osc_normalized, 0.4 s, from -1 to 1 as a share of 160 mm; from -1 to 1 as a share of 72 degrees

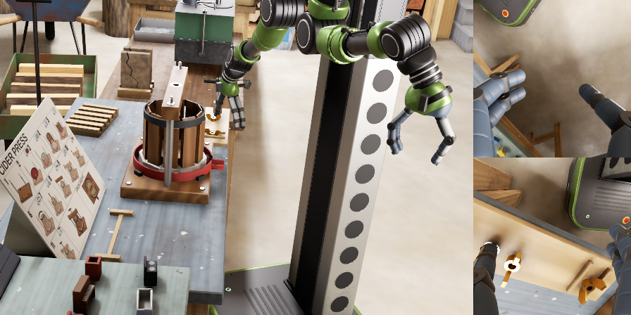R 91 -420 37, -3 11 -99, -21 97 12, 126, tips 0 -76 145, 12 74 146, -12 74 146. L 38 508 360, 0 0 -100, -60 80 0, 63, tips 0 41 145, 12 -39 146, -12 -39 146. Base. Camera 838 1478 905, -35 -83 -44, -93 35 8

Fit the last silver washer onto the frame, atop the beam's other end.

[-0.057, 0.076, -0.001, 0.000, 0.000, 0.000, -1.00, 0.000, 0.008, 0.001, 0.000, 0.000, 0.000, 0.000, 0.000, 0.000, 0.000, 0.000, 0.000, 0.000, 0.000, 0.000, -0.01, 0.000, 0.000, 0.000, 0.000, 0.000, 0.000, 0.000, 0.000, 0.000, 0.000, 0.000, 0.000]
